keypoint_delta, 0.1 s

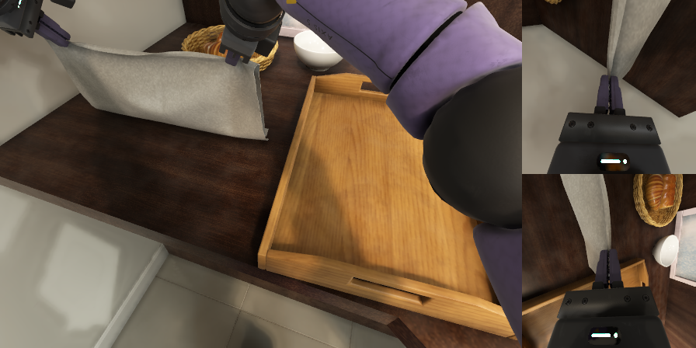R -40 169 383, -28 75 61, 28 -54 79, 2. L -338 175 462, 10 80 60, -20 60 -77, 2. Camera 350, 0 75 66, 100 0 0

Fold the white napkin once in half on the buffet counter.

R496512486497511479495520474 L492512489505513474504522469
